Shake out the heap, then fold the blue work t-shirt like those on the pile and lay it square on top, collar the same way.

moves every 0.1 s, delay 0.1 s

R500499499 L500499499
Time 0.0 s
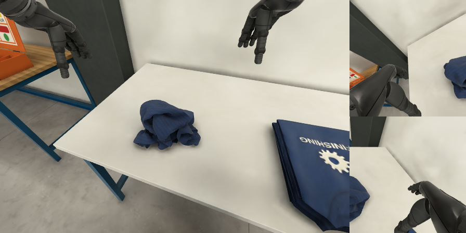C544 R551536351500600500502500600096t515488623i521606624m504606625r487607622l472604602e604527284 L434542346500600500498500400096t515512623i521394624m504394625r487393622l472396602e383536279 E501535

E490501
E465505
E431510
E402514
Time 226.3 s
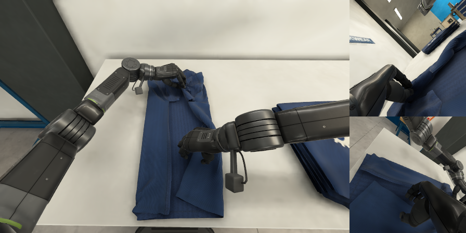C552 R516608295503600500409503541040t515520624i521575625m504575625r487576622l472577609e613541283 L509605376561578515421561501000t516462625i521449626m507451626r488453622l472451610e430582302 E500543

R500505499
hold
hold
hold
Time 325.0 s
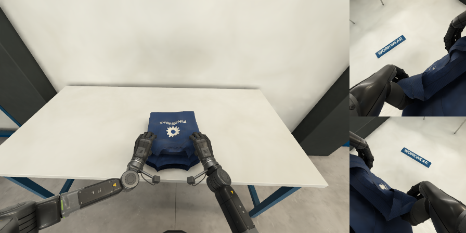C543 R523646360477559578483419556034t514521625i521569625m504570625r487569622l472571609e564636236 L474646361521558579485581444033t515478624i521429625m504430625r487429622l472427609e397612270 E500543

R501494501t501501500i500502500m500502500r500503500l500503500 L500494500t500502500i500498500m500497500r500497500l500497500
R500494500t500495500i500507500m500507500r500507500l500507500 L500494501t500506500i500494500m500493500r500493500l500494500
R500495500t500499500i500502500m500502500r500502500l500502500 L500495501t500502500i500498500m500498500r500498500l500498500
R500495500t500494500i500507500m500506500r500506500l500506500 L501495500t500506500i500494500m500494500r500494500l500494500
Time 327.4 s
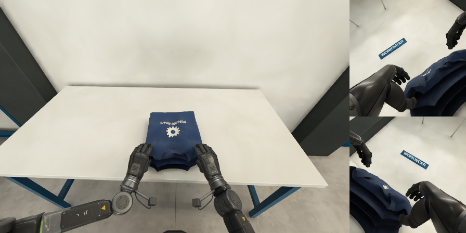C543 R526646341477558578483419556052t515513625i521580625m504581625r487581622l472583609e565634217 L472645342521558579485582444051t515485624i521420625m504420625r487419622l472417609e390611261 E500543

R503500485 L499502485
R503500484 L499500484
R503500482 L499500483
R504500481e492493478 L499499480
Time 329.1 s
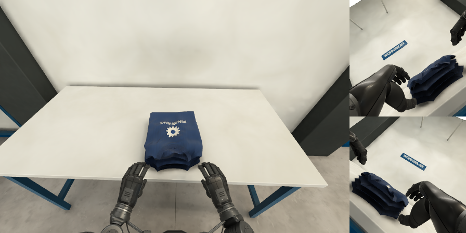C543 R529646318477558578483419556052t515513625i521580625m504581625r487581622l472583609e557625193 L470646319521558579485582444052t515487624i521420625m504420625r487419622l472417609e385610250 E500543

hold
R501500502 L501500503
hold
hold
L501500501
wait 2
L501499504
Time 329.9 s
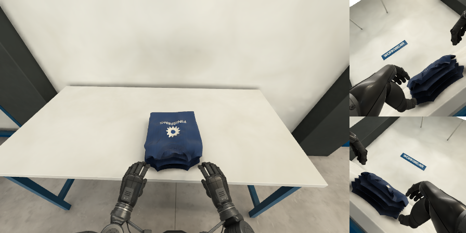C543 R529646318477558578483419556052t515513625i521580625m504581625r487581622l472583609e557625193 L470646320521558579485582444052t515487624i521420625m504420625r487419622l472417609e385610250 E500543

L502499508499500500500
L503497514498499501500
L504496519496499501500
L504494523496498501500
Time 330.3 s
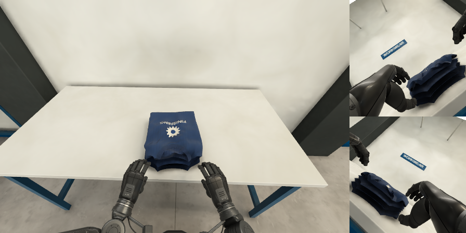C543 R529646318477558578483419556052t515513625i521580625m504581625r487581622l472583609e557625193 L471646323520559578485580443052t515487624i521420625m504420625r487419622l472417609e386610251 E500543

L504494525496498501500e504500515
L504496526496498501500
L504497526
L504498524
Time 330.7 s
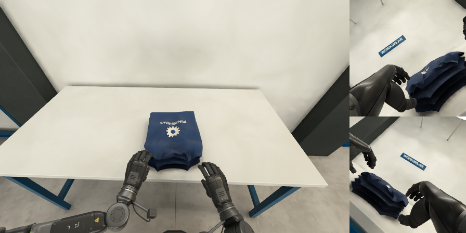C543 R529646318477558578483419556052t515513625i521580625m504581625r487581622l472583609e557625193 L472644332518564575485577438052t515487624i521420625m504420625r487419622l472417609e388610256 E500543

L504499522499500500500
L504500517
L503500512
hold
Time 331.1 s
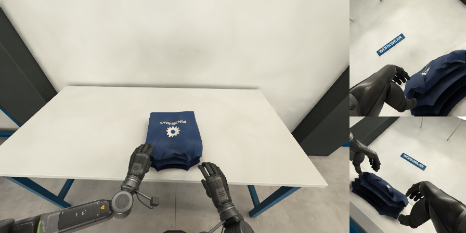C543 R529646318477558578483419556052t515513625i521580625m504581625r487581622l472583609e557625193 L473644339518565574485576437052t515487624i521420625m504420625r487419622l472417609e390611260 E500543

L500500503
L501500501
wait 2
L501500502
hold
L501500504
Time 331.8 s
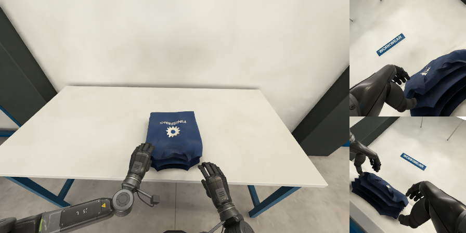C543 R529646318477558578483419556052t515513625i521580625m504581625r487581622l472583609e557625193 L474644341518565574485576437052t515487624i521420625m504420625r487419622l472417609e391611261 E500543

L501500506
L501499508
L502499508
L502499507
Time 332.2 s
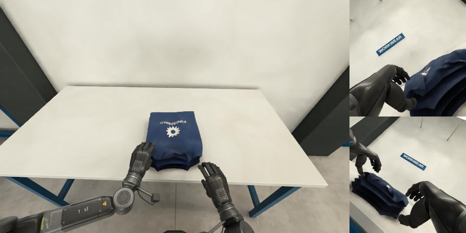C543 R529646318477558578483419556052t515513625i521580625m504581625r487581622l472583609e557625193 L474644342518565574485576437052t515487624i521420625m504420625r487419622l472417609e391612262 E500543

L501500507
L501500507
L501500507
L502500507e502499506
